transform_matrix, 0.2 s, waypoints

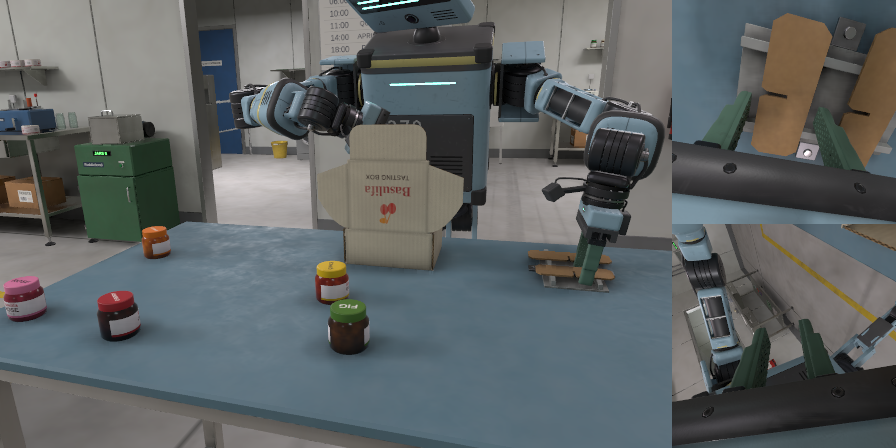R 441 12 206, -41 80 -43, 12 -43 -90, 30. L 601 351 20, -1 -13 -99, -100 0 1, 62. Base. Camera 1516 198 355, -91 -30 -28, -30 95 -3
right matrix: 0.904 0.115 -0.411 0.441 0.419 -0.428 0.801 0.012 -0.084 -0.897 -0.435 0.206; gripper: 0.030
left matrix: 0.001 -1.000 -0.010 0.601 -0.991 0.000 -0.134 0.351 0.134 0.010 -0.991 0.020; gripper: 0.062
base: 0.000 0.000 0.000

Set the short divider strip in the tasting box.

left matrix: 0.001 -1.000 -0.009 0.601 -0.991 0.001 -0.134 0.351 0.134 0.009 -0.991 0.019; gripper: 0.041
base: 0.000 -0.001 0.001
